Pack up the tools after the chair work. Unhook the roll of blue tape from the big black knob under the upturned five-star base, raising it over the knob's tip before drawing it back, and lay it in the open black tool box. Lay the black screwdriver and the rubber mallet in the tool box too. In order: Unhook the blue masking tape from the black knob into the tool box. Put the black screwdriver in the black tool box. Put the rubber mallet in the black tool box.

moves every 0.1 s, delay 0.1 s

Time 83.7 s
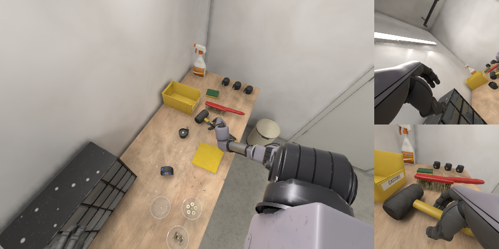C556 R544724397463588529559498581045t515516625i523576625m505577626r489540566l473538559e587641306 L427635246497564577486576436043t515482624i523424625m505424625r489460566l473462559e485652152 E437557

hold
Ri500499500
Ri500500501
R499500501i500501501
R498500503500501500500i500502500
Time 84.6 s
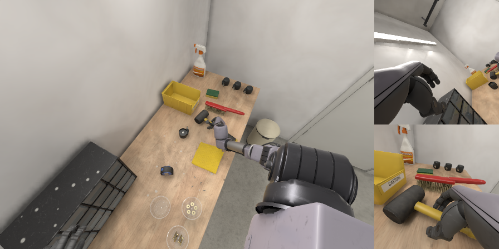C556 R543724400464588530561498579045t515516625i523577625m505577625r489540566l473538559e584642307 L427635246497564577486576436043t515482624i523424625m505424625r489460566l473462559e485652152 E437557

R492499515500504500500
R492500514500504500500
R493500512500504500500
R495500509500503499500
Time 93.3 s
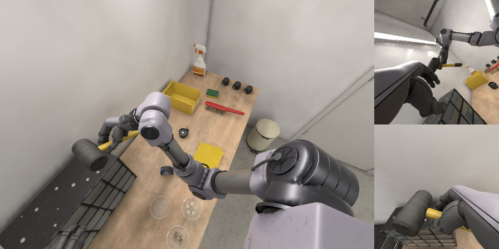C556 R438616306455564438424510565010t515534624i522562625m505556624r488543556l472540550e517646285 L427635246497564577486576436043t515482624i523424625m505424625r489460566l473462559e485652152 E437557

R500489500e500489501 L500490500e500490500
R500490500t504523491m500493497e501490499 L499491500e501490500
hold
hold
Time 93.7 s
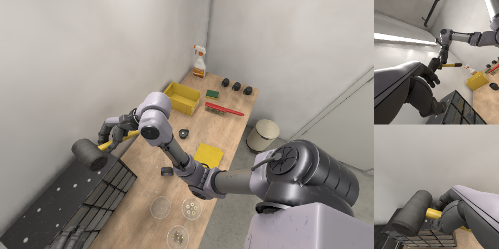C556 R438615306455564438424509565010t515534624i522562625m505556624r488543556l472540550e517646285 L427635246497564577486576436043t515482624i523424625m505424625r489460566l473462559e485651152 E437557

hold
hold
hold
B502502504
B505506510
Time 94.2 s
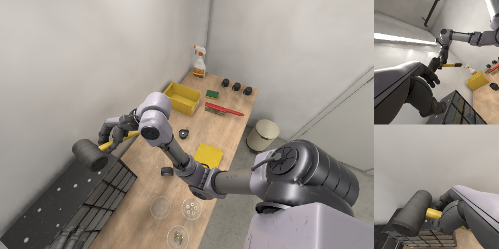C556 R438616306455564438424510565010t515534624i522562625m505556625r488543556l472540550e517646285 L427635246497564577486576436043t515482624i523424625m505424625r489460566l473462559e485651152 E437557

B509510519
B513515527
B517519536
B521524543
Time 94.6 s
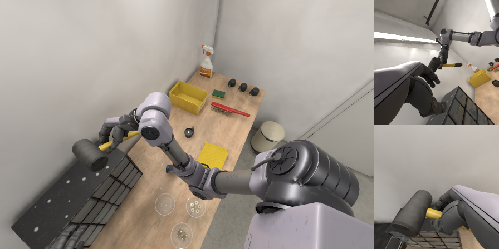C556 R438616306455564438424510565010t515534624i522562625m505556625r488543556l472540550e517646285 L427635246497564577486576436043t515482624i523424625m505424625r489460566l473462559e485651152 E437557

B525528551
B528532558
B530535564
L500500500 B532538568
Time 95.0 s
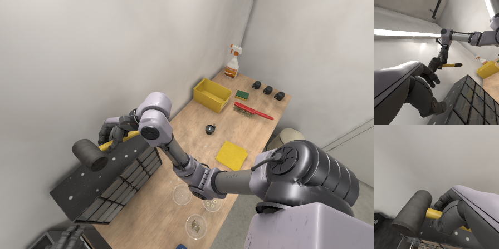C556 R438616306455564438424510565010t515534624i522562625m505556625r488543556l472540550e517646285 L427635246497564577486576436043t515482624i523424625m505424625r489460566l473462559e485651151 E437557

Rt506523492 B534541574
B535543578
B537545581
B539547585
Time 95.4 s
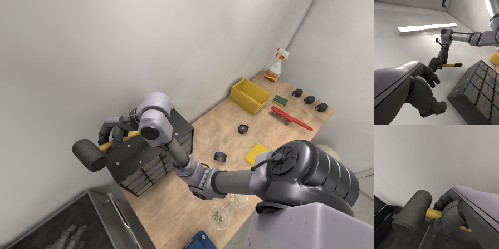C556 R438616306455564438424510565010t515534624i522562625m505556625r488543556l472540550e517646285 L427635246497564577486576436043t515482624i523424625m505424625r489460566l473462559e485652152 E437557

B539548586
Rt504522492m500494497 B540549588
Rt504521492i498481492 B540550589
Rm500495497 B539548586
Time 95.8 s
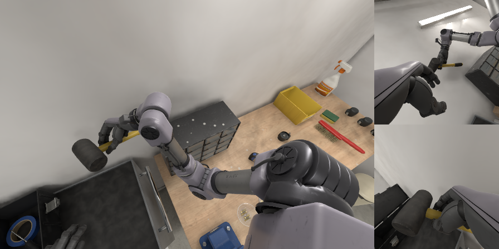C556 R438616306455564438424510565010t516534624i522562625m505556624r488543556l472540550e517646285 L427636246497564577486576436043t515482624i523424625m505424625r489460566l473462559e485651152 E437557

B539548585
B539547584
Rt505524491i498481492m500494497 B537544580
B535542576
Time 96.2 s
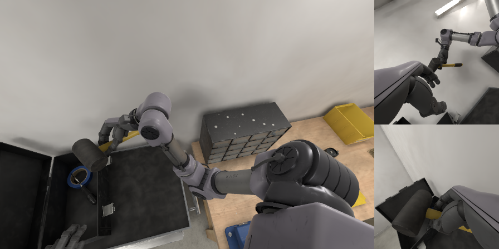C556 R438616306455564438424510565010t515534624i522562625m505556624r488543556l472540550e517646285 L427635246497564577486576436043t515482624i523424625m505424625r489460566l473462559e485652152 E437557

B533540572
B530536565
B527532559
B525529553
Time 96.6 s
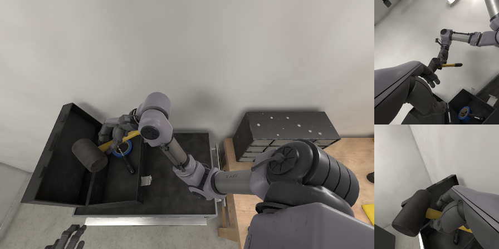C556 R437616306455564438424510565010t515534624i522562625m505556624r488543556l472540550e517646285 L427635246497564577486576436043t515482624i523424625m505424625r489460566l473462559e485652152 E437557

B522525546
B519521539
B515516531
B511512523
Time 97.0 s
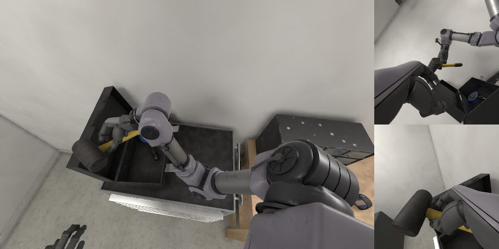C556 R438616306455564438424510565010t515534624i522562625m505556624r488543556l472540550e517646285 L427635246497564577486576436043t515482624i523424625m505424625r489460566l473462559e485652152 E437557

B507508515
hold
hold
hold
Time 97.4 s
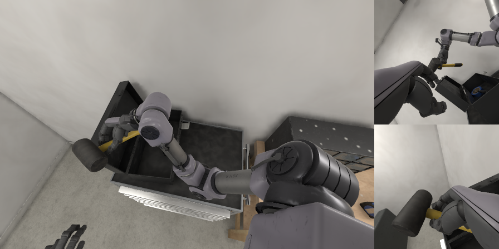C556 R438616306455564438424510565010t515534624i522562625m505556624r488543556l472540550e517646285 L427635246497564577486576436043t515482624i523424625m505424625r489460566l473462559e485652152 E437557

hold
hold
R503503503504497500500
R506508506508492499500t506525490i498480492m500494498
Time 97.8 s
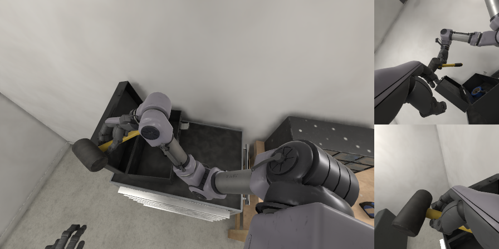C556 R438616306455564438424510565010t515534624i522562625m505556624r488543556l472540550e517646285 L427635246497564577486576436043t515482624i523424625m505424625r489460566l473462559e485652152 E437557

R511516510513487498500
R514522514516483497500
R516529518518479496500
R517533520518477496500t505523491
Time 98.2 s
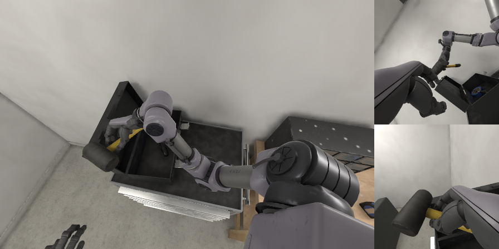C556 R442623309467575443415502552009t515534624i522562625m505556624r488543556l472540550e525647294 L427635246497564577486576436043t515482624i523424625m505424625r489460566l473462559e485652152 E437557

R519538522517475496500
R521542524515475496500
R523545527513475497500t504522491i498481492m500496498
R523543526510476498500
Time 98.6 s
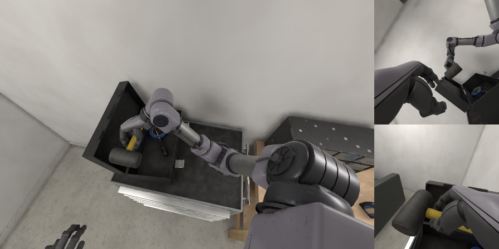C556 R451639319490589456402499519010t516534624i522562625m505556625r488543556l472540550e538646308 L427635246497564577486576436043t515482624i523424625m505424625r489460566l473462559e485652152 E437557

R524542525507478499500
R522538522504481500500
R517535517502486501500t505524491i498480492m500495498
R511533511501491501500
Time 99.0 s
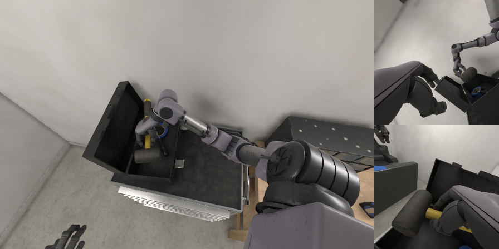C556 R461657329504593465401500488010t515534624i522562625m505556624r488543556l472540550e550642318 L427635246497564577486576436043t515482624i523424625m505424625r489460566l473462559e485652152 E437557

R505532505501496500500
R501533501
R498533499
R498533498
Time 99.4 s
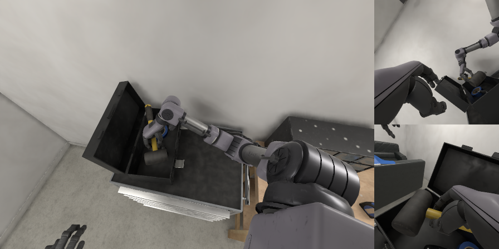C556 R464671332507594466402500480010t515534624i522562625m505556625r488543556l472540550e553643316 L427635246497564577486576436043t515482624i523424625m505424625r489460566l473462559e485652152 E437557

R498530499
R498526499
R499522500
R499520499t505523492
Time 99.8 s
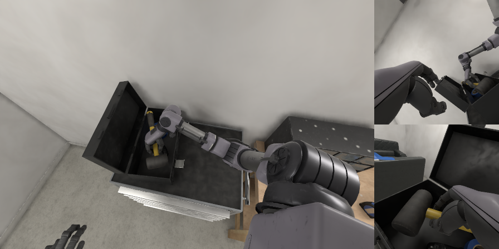C556 R464685331507594466402500480010t515534624i522562625m505556625r488543556l472540550e550646310 L427635246497564577486576436043t515482624i523424625m505424625r489460566l473462559e485652152 E437557

R499520500
R499519500
R499519500
R499517500t504522492i498481493m500496498
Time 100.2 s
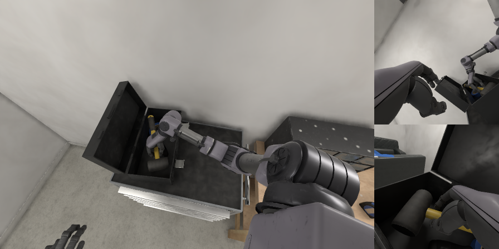C556 R463694331507594466402500480010t515534624i522562625m505556625r488543556l472540550e549647307 L427635246497564577486576436043t515482624i523424625m505424625r489460566l473462559e485652152 E437557

R499513500
R499509500
Rt504520493i499482493m500497499
R500500501i499483493
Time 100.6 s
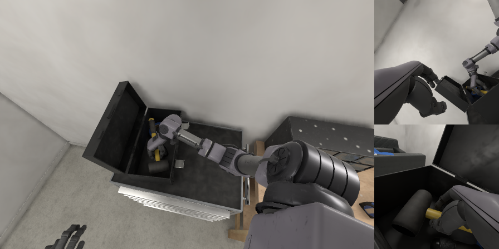C556 R463700331507594466402500480010t515534624i522562625m505556625r488543556l472540550e547648306 L427635246497564577486576436043t515482624i523424625m505424625r489460566l473462559e485652152 E437557

Rt504519493
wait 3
Rt504521492m500496498
R500498501
hold
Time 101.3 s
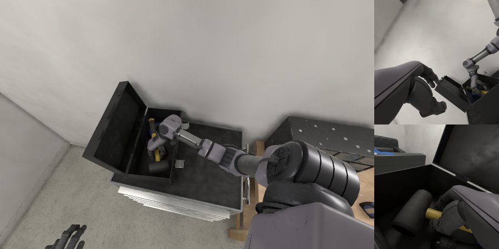C556 R463700331507594466402500480010t515533624i522562625m505556625r488543556l472540550e547648306 L427635246497564577486576436043t515482624i523424625m505424625r489460566l473462559e485652152 E437557

hold
Rt505522492i499482493
hold
R500500501
R500502501t504522492
R500504501
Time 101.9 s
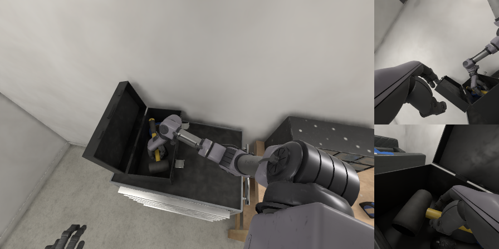C556 R463701331507594466402500480010t516534624i522562625m505556625r488543556l472540550e547648306 L427635246497564577486576436043t515482624i523424625m505424625r489460566l473462559e485652152 E437557

R500505500
R500505500
R499504500
R499504501
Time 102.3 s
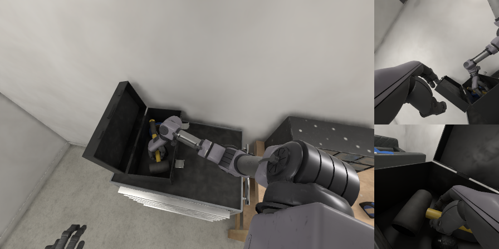C556 R463703331507594466402500480010t515534624i522562625m505556625r488543556l472540550e547648306 L427635246497564577486576436043t515482624i523424625m505424625r489460566l473462559e485652152 E437557

R500504501
R500505501
R500505500
R500504500
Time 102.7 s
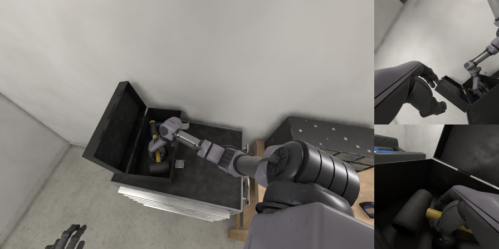C556 R463705331507594466402500480009t515534624i522562625m505556625r488543556l472540550e546648305 L427635246497564577486576436043t515482624i523424625m505424625r489460566l473462559e485652152 E437557

R500498500
Ri498481493m500495498
hold
hold
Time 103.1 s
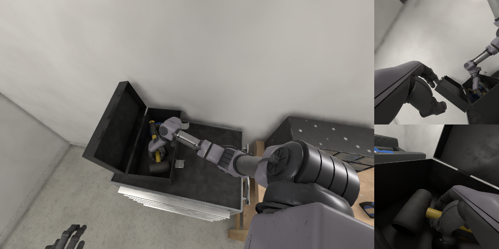C556 R463705331507594466402500480009t515535624i522562625m505556625r488543556l472540550e545648305 L427636246497564577486576436043t515482624i523424625m505424625r489460566l473462559e485652152 E437557

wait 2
R501500500t502513496i499488496m500497499
Rt500502500i500498500m500499500
Rt500499500i500501500m500501500
hold
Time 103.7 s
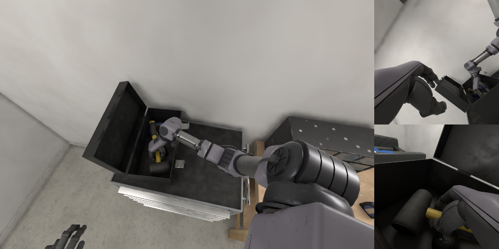C556 R463705331507594466402500480011t515533624i522563626m505556625r488543556l472540550e546648305 L427635246497564577486576436043t515482624i523424625m505424625r489460566l473462559e485652152 E437557

Rt500500499i500500499m500501499
Rt500499500i500500499m500501500
Rt500496500i500503500m500504500
Rt500491500i501508500m500512500r500498504l500499504
Rt500489500i501512500m500515500r500497506l501497505
Rt500493500i501507500m500511500r500497507l501498506
